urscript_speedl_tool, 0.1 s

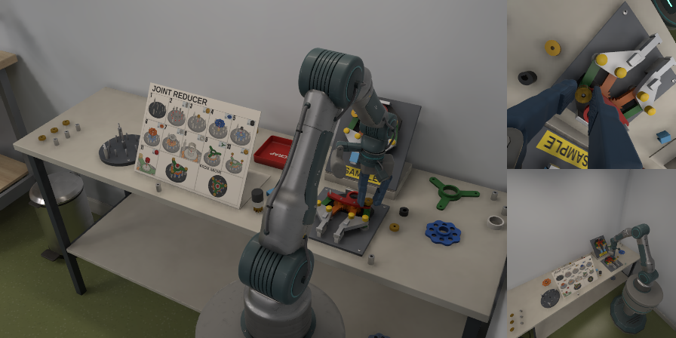R 267 998 1196, -9 99 -5, -99 -9 6, 25. Base. Camera 1911, -3 59 81, 100 5 0

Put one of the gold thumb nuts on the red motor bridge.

speedl(in_tool([-0.028, -0.003, -0.001, -0.14, -0.17, 2.21]), a=5)
rq_move(255)
set_base([0.000, 0.000, 0.00])
